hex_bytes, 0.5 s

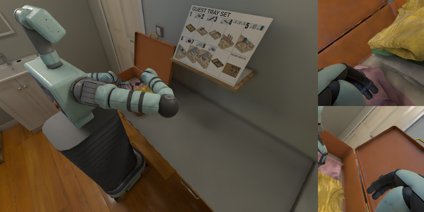R -109 605 808, -2 97 26, -8 -26 96, 50, tips 12 8 105, 18 70 106, 3 70 106. L -304 796 963, 20 96 -18, -86 8 -51, 23, tips 13 -22 104, 18 -57 105, 3 -57 105. Base. Camera 836, -5 72 69, 100 7 0

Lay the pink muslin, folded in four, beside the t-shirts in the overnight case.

8008008008008008006168008008008008008008008008008227D76847CF794941B8B800800800800800800800800800800800800
